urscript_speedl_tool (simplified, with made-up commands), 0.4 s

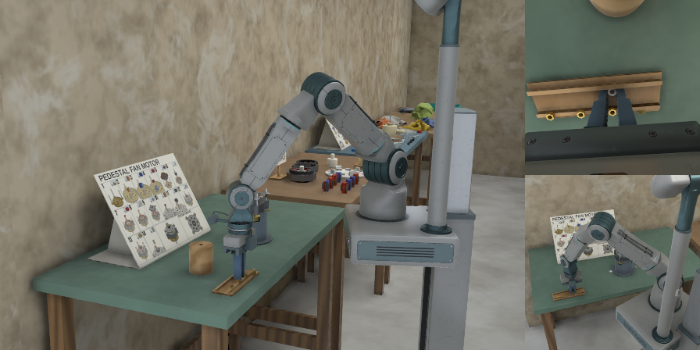R -58 612 1572, -1 100 0, 39 0 92, 12. Base. Camera 1450, 0 21 98, 100 -1 0

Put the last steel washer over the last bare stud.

speedl(in_tool([0.001, 0.000, 0.000, 0.01, 0.00, 0.00]), a=5)
rq_move(232)
set_base([0.000, 0.000, 0.000])
